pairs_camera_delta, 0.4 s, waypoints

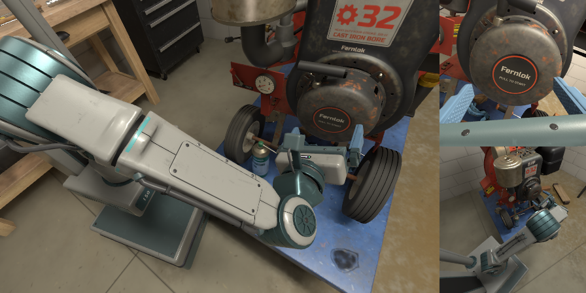R 218 -28 418, 56 -62 56, 72 2 -69, 110. Base. Camera 775, -15 -60 -78

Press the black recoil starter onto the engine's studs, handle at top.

position x=+1 y=+46 z=+43 rotation rx=+20.8 ry=-12.6 rz=+9.9 | base forward=+0 left=+0 turn_left=+0.0
